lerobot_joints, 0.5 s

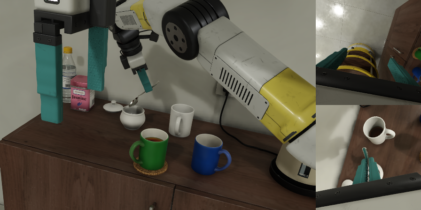R joints 20 57 -38 46 -4 76 114, 576 -661 983, -30 -37 -88, -48 85 -19, 7. L joints -33 17 -2 87 -7 81 33, 510 -57 1185, 0 0 -100, 0 -100 0, 110. Camera 309 318 1363, 21 -89 -40, -96 -27 11
{"right_j1.pos": 20.2, "right_j2.pos": 57.1, "right_j3.pos": -38.0, "right_j4.pos": 46.3, "right_j5.pos": -4.3, "right_j6.pos": 75.7, "right_j7.pos": 114.3, "right_grip.pos": 6, "left_j1.pos": -33.2, "left_j2.pos": 17.4, "left_j3.pos": -1.7, "left_j4.pos": 86.7, "left_j5.pos": -7.5, "left_j6.pos": 80.7, "left_j7.pos": 33.1, "left_grip.pos": 100}

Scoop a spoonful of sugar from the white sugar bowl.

{"right_j1.pos": 21.4, "right_j2.pos": 60.6, "right_j3.pos": -40.0, "right_j4.pos": 40.3, "right_j5.pos": -6.0, "right_j6.pos": 79.8, "right_j7.pos": 115.9, "right_grip.pos": 0, "left_j1.pos": -33.1, "left_j2.pos": 17.4, "left_j3.pos": -1.7, "left_j4.pos": 86.7, "left_j5.pos": -7.5, "left_j6.pos": 80.7, "left_j7.pos": 33.0, "left_grip.pos": 100}
